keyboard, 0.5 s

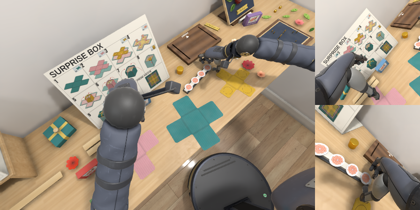R 213 632 486, 0 100 0, -73 0 68, 31, tips 16 15 107, 16 79 108, 6 44 75, -10 40 66, -21 39 60. L -96 437 209, 0 100 0, 36 0 -93, 96, tips 15 12 123, 21 -106 124, 4 -106 125, -13 -107 122, -28 -104 102. Base. Camera 653, -6 91 41, 100 6 0

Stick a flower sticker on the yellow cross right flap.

R> f8 w1 x1
